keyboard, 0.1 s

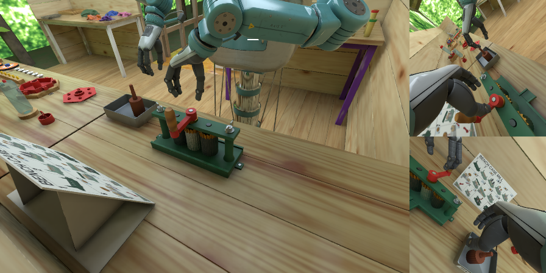R -196 266 706, 0 100 0, -50 0 -87, 36, tips 15 21 125, 21 72 126, 4 72 125. L -63 260 497, -4 100 -4, 87 2 -50, 50, tips 15 -15 125, 21 -80 126, 4 -80 125. Base. Camera 484, -4 64 76, 100 7 0

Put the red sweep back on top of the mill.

L> d10 r8 w18 z10
